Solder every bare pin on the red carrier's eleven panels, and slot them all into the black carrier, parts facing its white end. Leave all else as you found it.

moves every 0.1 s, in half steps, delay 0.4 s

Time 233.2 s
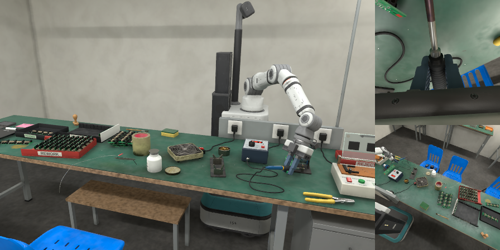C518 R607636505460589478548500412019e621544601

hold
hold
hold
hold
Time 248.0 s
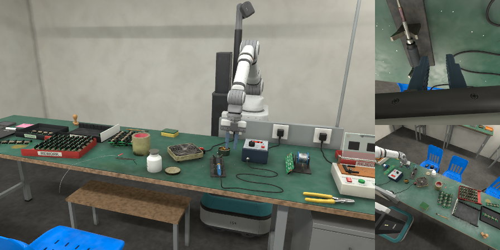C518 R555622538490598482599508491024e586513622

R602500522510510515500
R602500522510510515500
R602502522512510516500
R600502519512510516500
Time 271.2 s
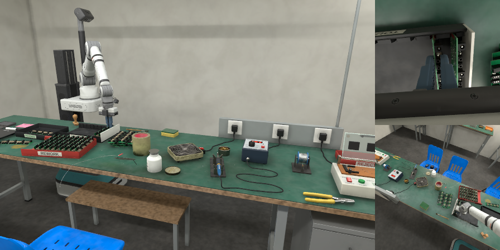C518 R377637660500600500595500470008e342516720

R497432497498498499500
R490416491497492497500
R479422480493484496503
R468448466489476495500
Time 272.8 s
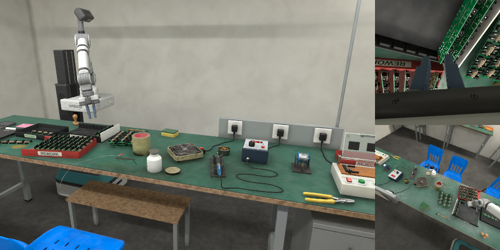C518 R358616640519596481596486524020e324505722

R459494460484468491500
R461494460483468493500
R461496462485468494500
R459496462486468492500
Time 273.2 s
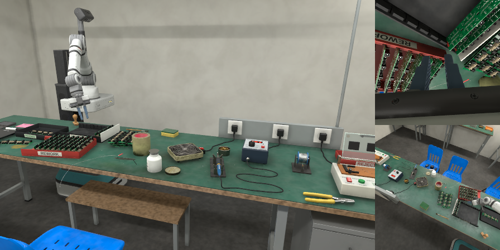C518 R350615631530592476587484547020e316507719

R459498462484468491500
R457502459484468491500
R455506459484468491500
R452514456486468492500
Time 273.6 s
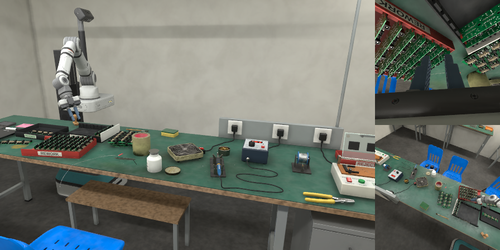C518 R342614622541587474572486568020e309511714

R451520453485468494500
R447530450483468493500
R444540449484468491500
R438550446486470492500
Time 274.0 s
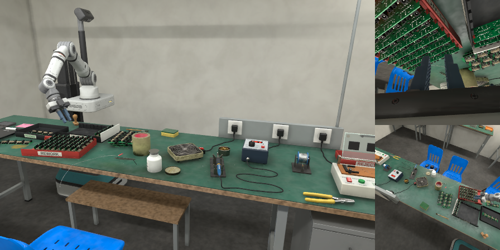C518 R332614613553581476553491584020e301519707

R444550449488474492500
R457540461489480495500
R470528473491486495500
R481516485495492496500
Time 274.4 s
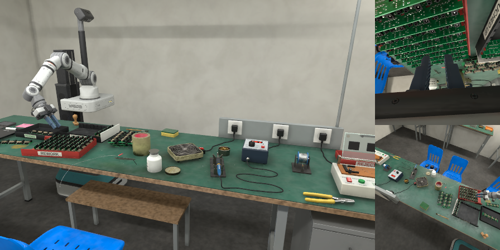C518 R321620603563575481530498595020e292537698

R492508492
R499500498498500499500
hold
R500498500500500500500
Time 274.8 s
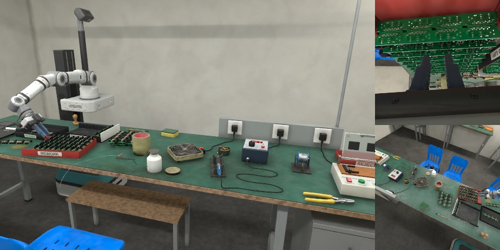C518 R312629594569571486515505599020e285567692

hold
hold
hold
hold
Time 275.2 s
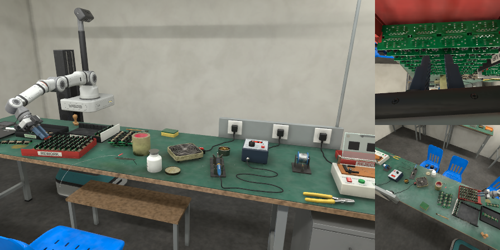C518 R310630593570571486513506599020e284573691

hold
hold
hold
hold
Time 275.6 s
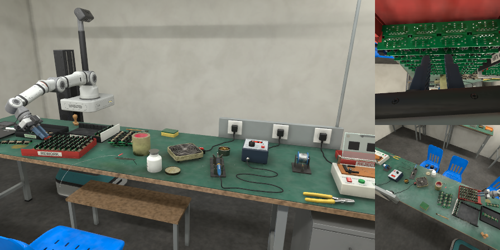C518 R310630593570571487513506599020e284573691

hold
hold
hold
hold
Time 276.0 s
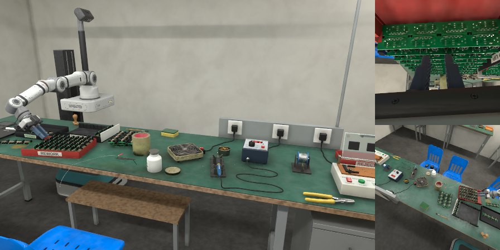C518 R310630593570571487513506599020e284573691

hold
hold
hold
hold
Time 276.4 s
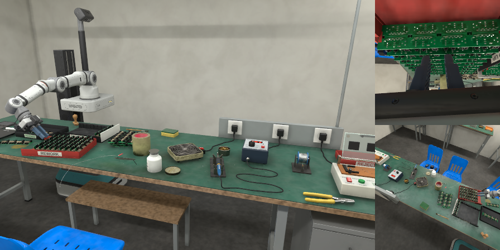C518 R310630593570571487513506599020e284573691

hold
hold
hold
hold
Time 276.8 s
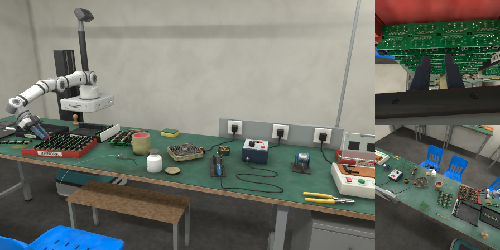C518 R310630593570571487513506599020e284573691

hold
hold
hold
hold
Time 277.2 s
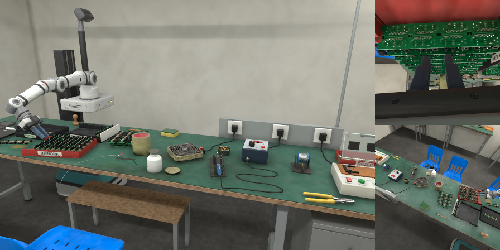C518 R310630593570571487513506599020e284573691

hold
hold
hold
hold
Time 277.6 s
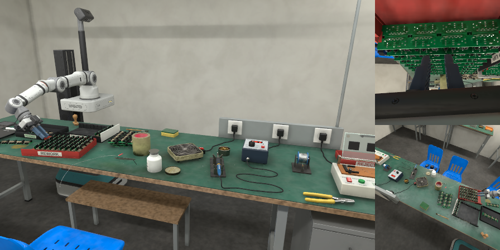C518 R310630593570571487513506599020e284573691

hold
hold
hold
hold
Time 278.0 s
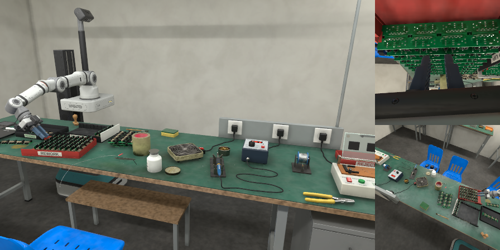C518 R310630593570571487513506599020e284573691

R502500501505512504500
R501500504511524507500
R502494509514528510500
R499498510516530511500
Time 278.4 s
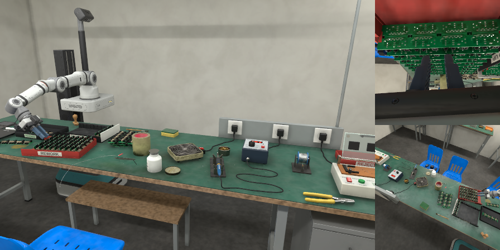C518 R310630593570571487513506599020e284573691

R500500508516532511500
R499498510516532511500
R499496510516532511500
R501498511516530511500
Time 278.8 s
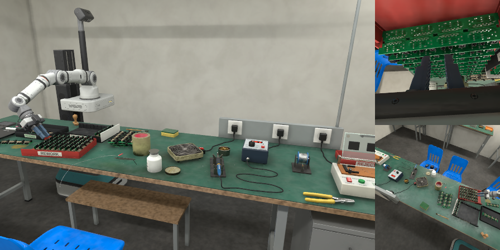C518 R311630594564574482527500596020e286559692

R501498511516530511500
R499498510514532510500
R499498510514532510500
R501498511516530511500
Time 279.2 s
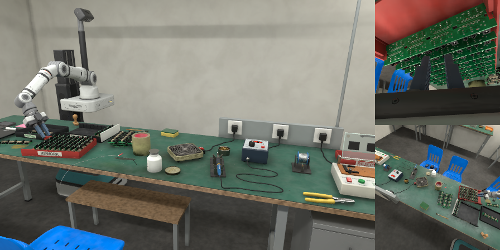C518 R311630596553581477549492587020e289547695

R499500510516530511500
R499498512516532511500
R501498513516532511500
R501498513516530511500
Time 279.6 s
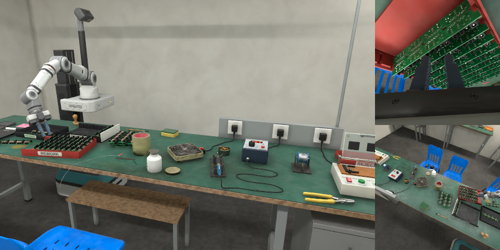C518 R311629598541588475568488572020e293539697

R501498513516530509500
R501496513514532508500
R501498513514532510500
R500498515516530511500
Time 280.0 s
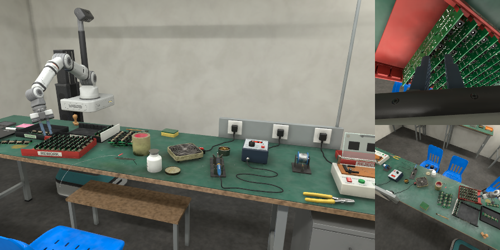C518 R310629601529593478584487553020e297536698

R500498515516530511500
R500498515516532511500
R502498515516532511500
R502498515516530509500
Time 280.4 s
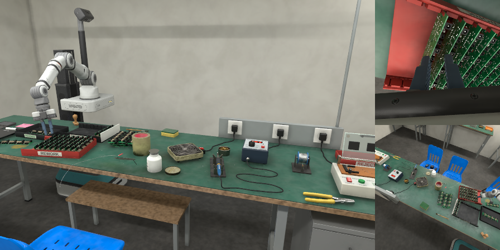C518 R310629603517597483594489531020e301534699

R502498515514528508500
R501498513512526508500
R500498506507516506500
R499500502503506503500
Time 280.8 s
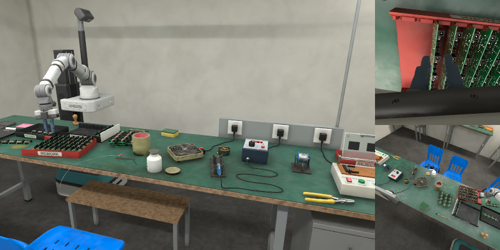C518 R311628607506599491600494507020e304536698

hold
hold
hold
hold
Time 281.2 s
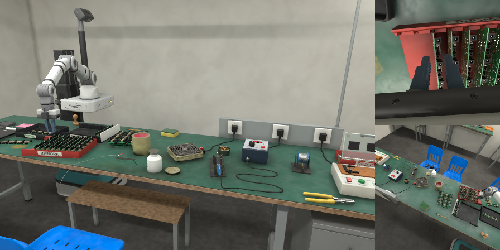C518 R311628609500600499599500489020e306538697

hold
hold
hold
hold
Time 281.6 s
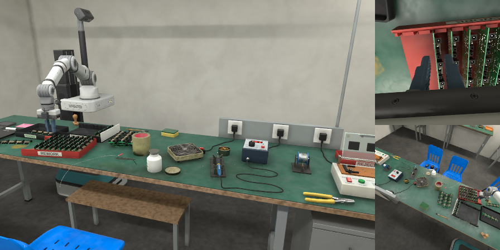C518 R311628609500600500599500489020e306539697

hold
hold
hold
hold
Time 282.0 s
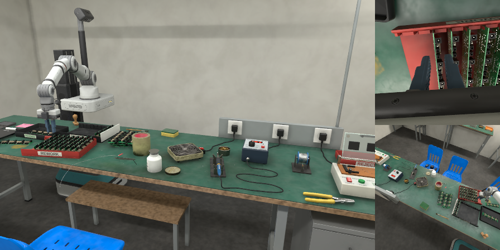C518 R311628609500600500599500489020e306539697

hold
hold
hold
hold
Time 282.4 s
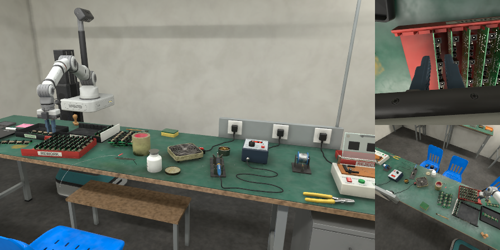C518 R311628609500600500599500489020e306539697

hold
R500518500
R500536500501498498500
R500544500
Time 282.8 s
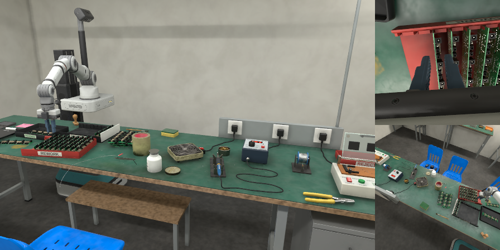C518 R311628609500600500599500489020e306539697

R498536499
R500520500
R500508500
hold
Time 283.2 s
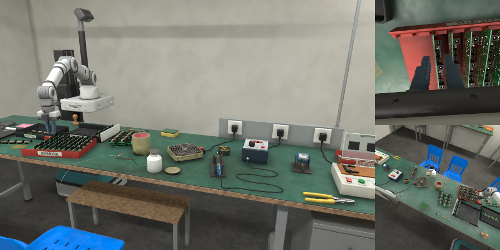C518 R311632609500600500599500489020e306541696

R500500500500500500480
hold
hold
hold
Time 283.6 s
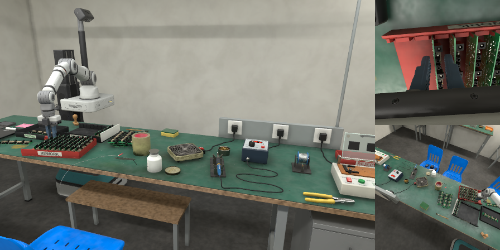C518 R311637609500600500599500490020e306544695

hold
hold
R502494501
R502472501
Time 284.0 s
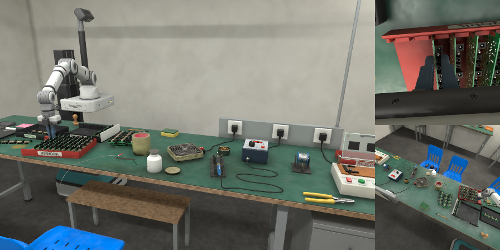C518 R310637609500600500599500490009e306544695

R504448501
R505430504
R509426507
R519422515500502500500
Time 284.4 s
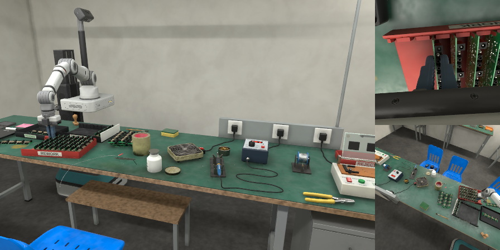C518 R310637609500600500599500490008e306543695

R532420527
R547422540500504500500
R556434551500506500500
R567456558500506500500
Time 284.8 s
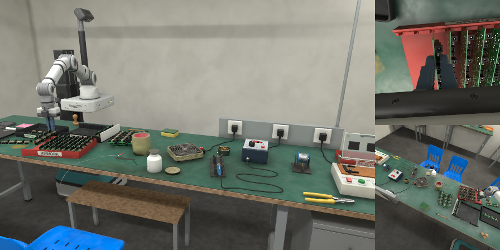C518 R311624610500600500599500490008e306536698

R574476564502506501500
R579490567502508501500
R581496568501508498500
R581498568501508498500
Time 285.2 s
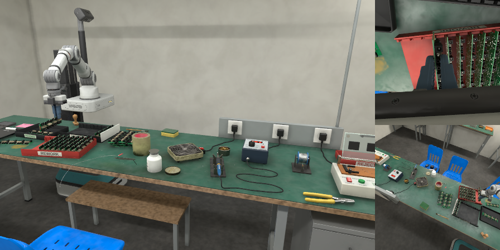C518 R320608618500600499599500487008e310521706

R579498567501508498500
R579500567500508500500
R578502569500508500500
R577518567500508500500
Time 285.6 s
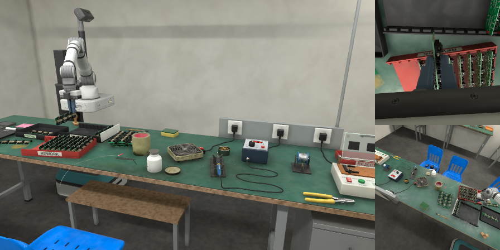C518 R337605632500600500598500481008e318510716

R572536561501508498500
R564558553
R552570543501504498500
R538566533
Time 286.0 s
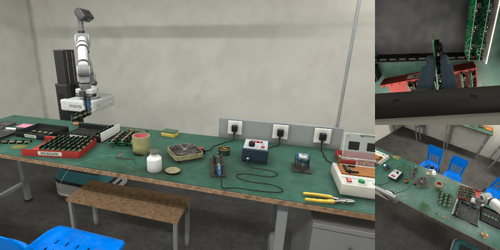C518 R353605647500600500597500475008e325503724

R529552524500502500500
R515528513
hold
R500498500
